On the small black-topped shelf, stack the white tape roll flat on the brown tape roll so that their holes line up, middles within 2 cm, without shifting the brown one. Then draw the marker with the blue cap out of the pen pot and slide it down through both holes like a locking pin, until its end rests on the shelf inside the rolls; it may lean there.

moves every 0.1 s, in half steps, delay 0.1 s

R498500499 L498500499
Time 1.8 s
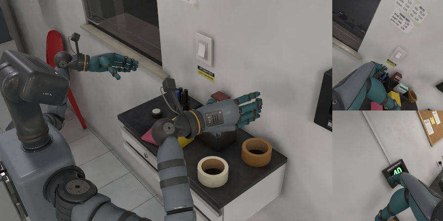C535 R533624433542528586590473465096t515488623i521606624m504606625r487607622l472604602e493660348 L453646523584533456455495411096t515512623i521394624m504394625r487393622l472396602e378692514

Rm500498500
Ri498500500m500481499r500489501l500498501
Ri496500500m500456485r500458494l502476507
R497498497i495500500m502445462r502437467l506446496
Rm502459456r503449447l507439468
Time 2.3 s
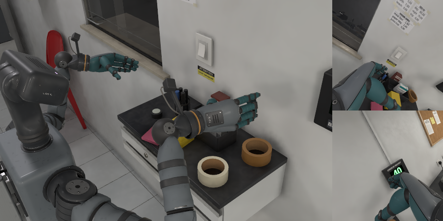C535 R534624433542528586590473465086t515488623i518605624m504572617r487577620l473589608e493660348 L454647523584533456455495411096t515512623i521394624m504394625r487393622l472396602e378692514

Ri498500500m502482469r502477457l505461455
Rl501489465
Rm500499494r500500496l500500486
Ri500499500m500500495r500501495l500501494
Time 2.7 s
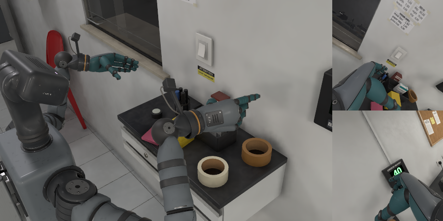C535 R533624433542528586590473465072t515488623i516605624m506543578r490540571l478538564e493660348 L454647523584533456455495411096t515512623i521394624m504394625r487393622l472396602e378692514

R493514502494496498500t500506501i500494501l501501496
R486536507487490494500t500511501i500489501
R482550509479486490500t500512501i500485501r500500499 L497498497
R481558510474484491500t500513500i500486500
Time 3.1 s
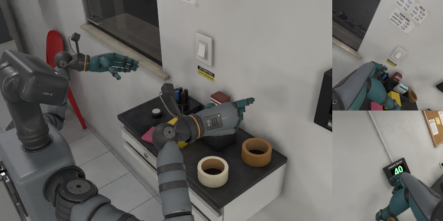C535 R532629435539533586590468471059t515496624i516596625m506543574r490541566l479539560e492660346 L454647523584533456455495411096t515512623i521394624m504394625r487393622l472396602e378692514

R480558512472482489500t500513500i500487500
R481556513471480488500t500513500i500489500
R482554511471480488500t500506500i500495500
R484552510471480488500t500504500i500496500
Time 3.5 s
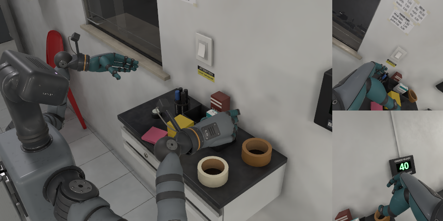C535 R528643437531549582590456493035t515511624i516580625m506543574r490540566l479539560e487660339 L453646523584533456455495411096t515512623i521394624m504394625r487393622l472396602e378692514

R481550510471482488500t500503500
R481548510471482488500
R482548511472480489500t500501500i500498500
R485548511472480489500t500507499i500492499m500500499r500500499l500500499
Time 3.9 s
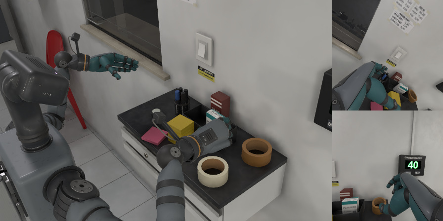C535 R524655440524564573585449516031t515515624i516577625m506543574r490540566l479539560e485659337 L453646523584533456455495411096t515512623i521394624m504394625r487393622l472396602e378692514

R484550510471482488500t500502500i499500500m500500501r500499500l500499500
R482550511471482488500m500500501r500499500
R481550513471482488500m500500501r500500501l500500501
R481552513471482491500r500501500
